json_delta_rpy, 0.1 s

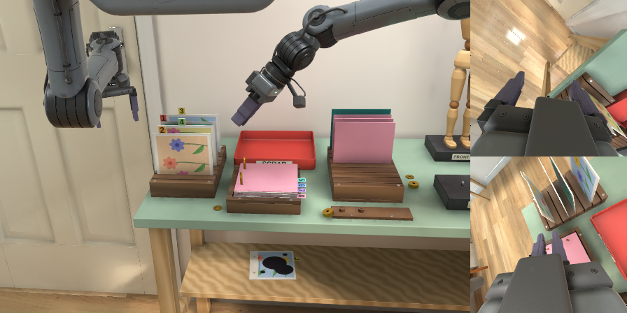R 286 -32 197, -6 64 -77, 93 -25 -28, 16. L 410 333 147, 0 0 -100, 50 -87 0, 94. Base. Camera -773 -166 599, 90 13 -43, 12 -99 -4

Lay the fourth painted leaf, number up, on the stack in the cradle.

{"right": {"position": {"x": 12.2, "y": 15.4, "z": -0.3}, "rotation": {"roll": -3.4, "pitch": -3.3, "yaw": 3.9}}}
